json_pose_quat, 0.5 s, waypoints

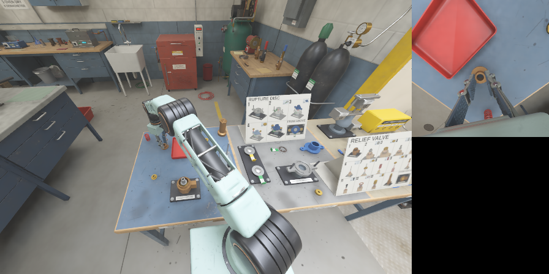R 610 327 914, 0 0 -100, -87 49 0, 26. Base. Camera 0 126 1576, 69 -8 -72, -11 -99 0
{"arm": {"position": [0.610, 0.327, 0.914], "rotation": [0.001, 0.503, -0.864, -0.002], "gripper": 0.026}, "base": [0.000, 0.000, 0.000]}

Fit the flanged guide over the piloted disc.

{"arm": {"position": [0.610, 0.327, 1.005], "gripper": 0.016}}
